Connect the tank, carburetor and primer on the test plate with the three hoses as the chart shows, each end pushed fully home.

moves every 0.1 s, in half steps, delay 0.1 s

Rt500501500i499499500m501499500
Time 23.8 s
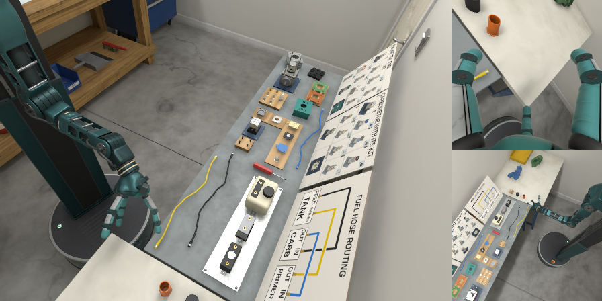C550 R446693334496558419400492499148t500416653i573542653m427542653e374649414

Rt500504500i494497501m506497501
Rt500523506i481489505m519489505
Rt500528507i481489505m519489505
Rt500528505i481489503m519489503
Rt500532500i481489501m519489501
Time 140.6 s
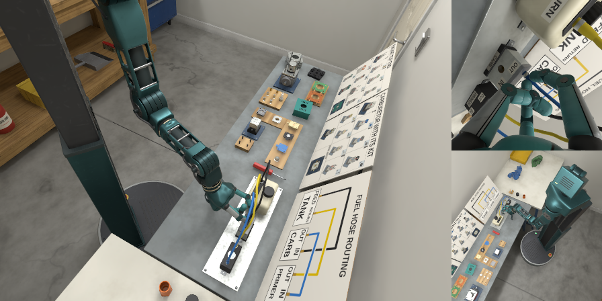C550 R534701349577552464552415490016t500529605i513507650m495503647e454648416

hold
hold
Ri501501498m496502501
Ri508504499m492504500
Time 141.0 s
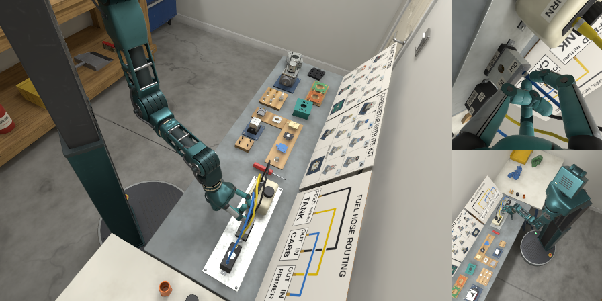C550 R534701349577552464552415490016t500529604i513507650m495503647e454648416

hold
R500498500t500501501i508504498m492504499
Ri504502501m488507503
Rt500501502i500500503m490506506
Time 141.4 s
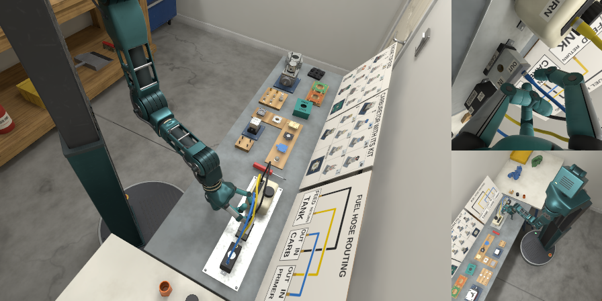C550 R534701349577552464552415490027t500529605i520512648m489506645e454648416

Rt500500501i497498503m494503505
Rt500499498i497499502m496502504
Ri498499501m496502503
hold
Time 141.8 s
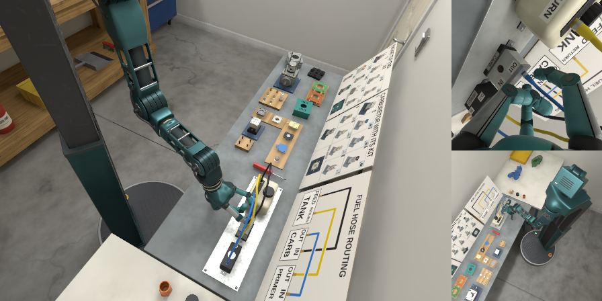C550 R534701349577552464552415490029t500529605i519511651m485509650e454648416

Ri500500501
hold
Rt500500501
Rt500501502
R498498500
R494498501t500501502
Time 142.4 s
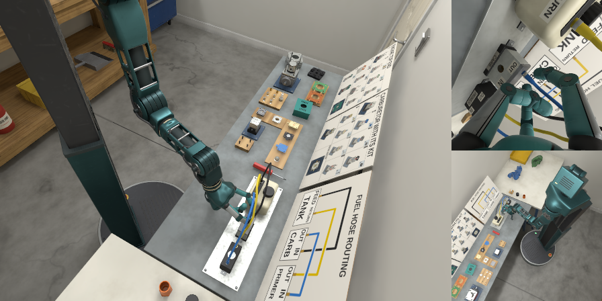C550 R534701349577552464552415490029t500529605i519511652m485509650e454648416

R486496505t500500501
R473494512m497502502
R457492519
R443486526
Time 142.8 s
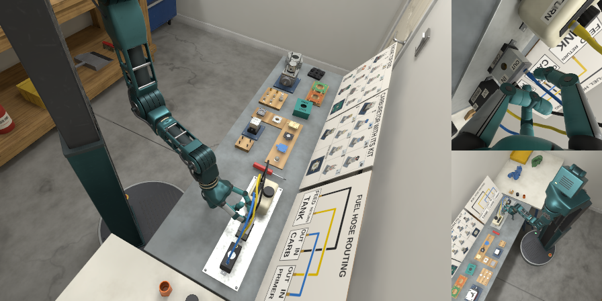C550 R530700350577552464552415490032t500530606i519511652m482510652e451648418

R433480532
R430474535
R433470534
R440470529
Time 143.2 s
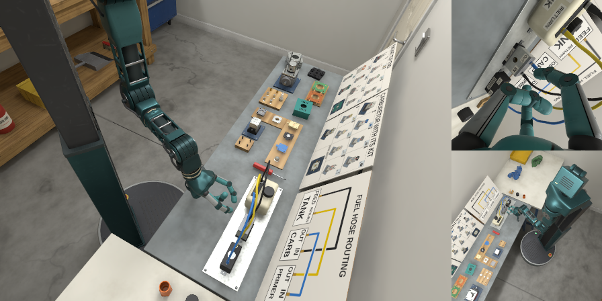C550 R517695357577552464552415490032t500529607i519511652m481511653e443649427

R449472523
R461476520
R470480514
R481486510
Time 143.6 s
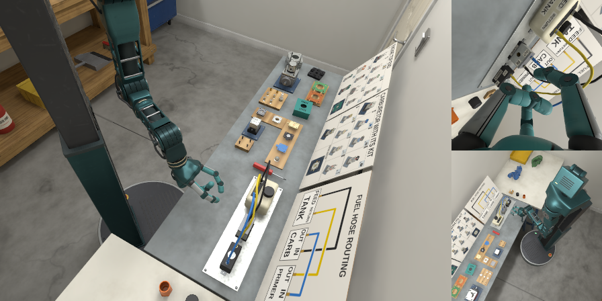C550 R507690361577552464552415490032t500530606i519511652m481511653e437649436

R488492506
hold
hold
hold
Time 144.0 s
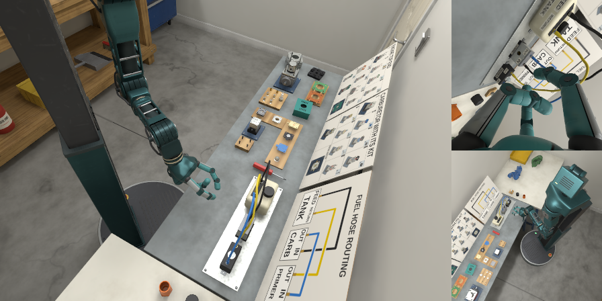C550 R505688362577552464552415490032t500530606i519511652m481511653e436649438

hold
hold
hold
hold
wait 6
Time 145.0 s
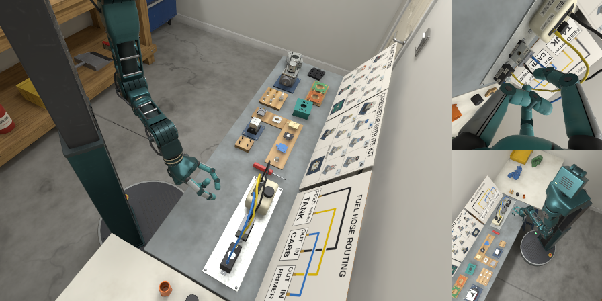C550 R505688362577552464552415490032t500530606i519511652m481511653e436649438

hold
hold
hold
hold
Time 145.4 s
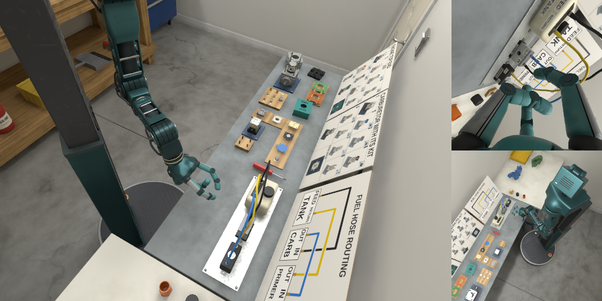C550 R505688362577552464552415490032t500529607i519511652m481511653e436649438

done
